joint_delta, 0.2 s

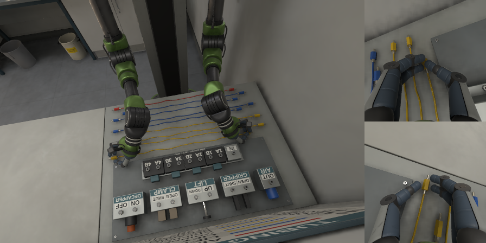R joints -10 3 95 148 65 -26, 547 -298 20, 1 -74 -67, -91 -29 30, 18, tips 0 -17 144, 12 18 146, -12 18 146. L joints -13 4 95 146 68 -22, 542 274 22, 0 74 -67, 91 -27 -30, 0, tips 0 7 141, 12 -9 143, -12 -9 143. Torso joints 629. Base. Camera 813 -20 707, -48 4 -87, 17 98 -5

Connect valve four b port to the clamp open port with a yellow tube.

R501501491501495503503t500497501i500500500m500500500 L500501489499492506500t500494498i500505498m500506498 B500500500
